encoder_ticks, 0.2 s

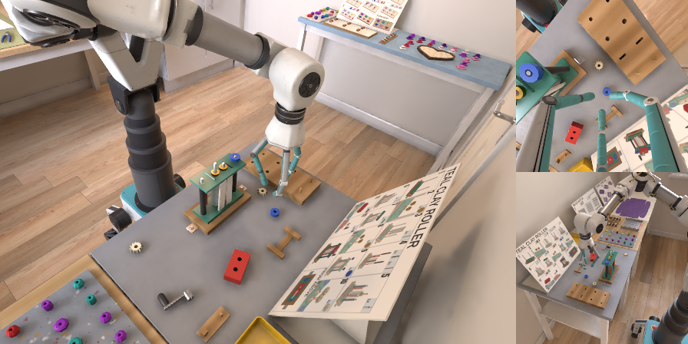R joints 120 16 -121 100 113 -65 55, 581 -1 108, -1 -1 -100, 96 29 -1, 34, tips 0 -23 199, 20 12 200, -20 12 200. Torso joints 307. Base. Camera 835 -450 637, -41 60 -69, 76 64 10
3408,2225,673,3185,3331,1307,2679,34,0,-23,199,20,12,200,-20,12,200,307,0,0,2048

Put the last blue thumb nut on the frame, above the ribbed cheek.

3353,2198,635,3147,3291,1362,2723,33,0,-23,199,20,12,200,-19,12,200,307,0,0,2048
